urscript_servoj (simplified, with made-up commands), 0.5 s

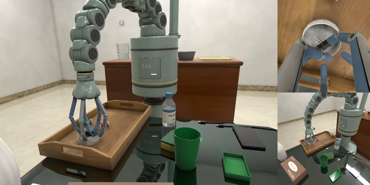R joints 22 28 -7 13 3 13 -62, 592 -128 49, 7 -1 -100, 62 78 4, 59, tips 0 17 178, 19 -6 193, 27 37 192, -27 37 192, -18 -6 192. Torso joints 8. Camera 1115 230 365, -92 -28 -27, -28 96 -3
servoj([0.3867, 0.4852, -0.1203, 0.2267, 0.0457, 0.2354, -1.0824])
rq_move(172)
set_thumb([0.000, 0.017, 0.178])
set_index([0.019, -0.006, 0.193])
set_middle([0.027, 0.037, 0.192])
set_ring([-0.027, 0.037, 0.192])
set_little([-0.018, -0.006, 0.192])
set_torso([0.008])

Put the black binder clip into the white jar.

servoj([0.3850, 0.4896, -0.1199, 0.2278, 0.0391, 0.2284, -1.0772])
rq_move(171)
set_thumb([0.000, 0.016, 0.179])
set_index([0.004, -0.001, 0.188])
set_little([-0.004, -0.001, 0.187])
